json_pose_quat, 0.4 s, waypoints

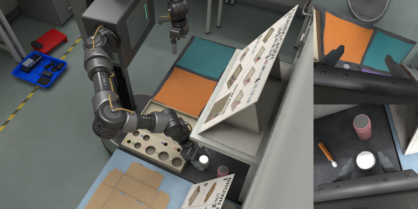R 597 -431 40, 57 -6 -82, -11 -99 0, 63. L 315 40 214, 0 0 -100, 0 100 0, 110. Base. Camera 735 -1026 1253, -29 53 -80, 92 39 -8
{"right": {"position": [0.597, -0.431, 0.040], "rotation": [0.015, 0.953, -0.051, 0.297], "gripper": 0.063}, "left": {"position": [0.315, 0.040, 0.214], "rotation": [0.000, 0.001, -1.000, 0.000], "gripper": 0.110}, "base": [0.000, 0.000, 0.000]}

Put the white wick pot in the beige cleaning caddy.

{"right": {"position": [0.598, -0.431, 0.041], "rotation": [0.015, 0.953, -0.051, 0.299], "gripper": 0.059}, "left": {"position": [0.314, 0.040, 0.215]}}
